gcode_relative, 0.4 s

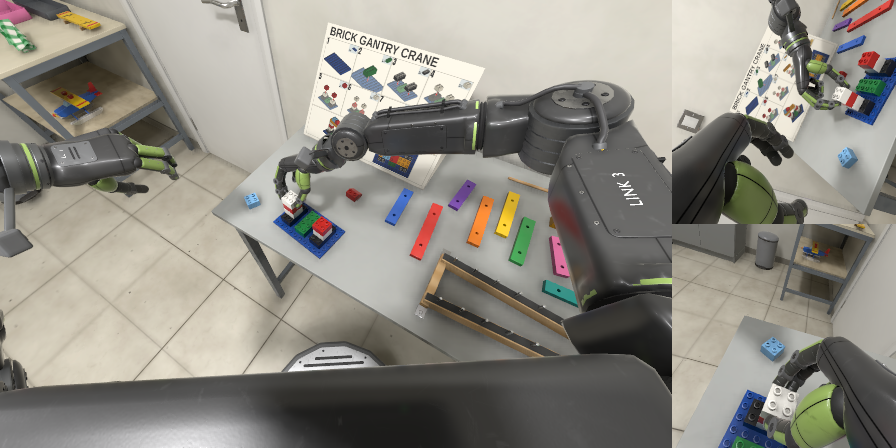R 475 83 880, -27 26 -93, 68 73 1, 26, tips 15 26 124, 23 66 125, 6 66 124, -10 43 56, -22 42 51. L 427 306 1007, 46 -9 -88, -38 88 -29, 44, tips 15 -17 124, 24 -76 125, 6 -77 125, -10 -40 66, -21 -39 59. Base. Head -3 57. Camera 90 -3 1359, 54 -3 -84, -5 -100 0

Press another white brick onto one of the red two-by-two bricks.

T1 G91 G1 X2.4 Y-0.7 Z12.8 A0.0 B0.0 C0.0 S11.0
T1 M100 (thumb) -0.3 -3.0 1.9
T1 M100 (index) 0.6 1.7 1.7
T2 G91 G1 X0.8 Y0.5 Z-0.6 A0.0 B0.0 C0.0 S44.3
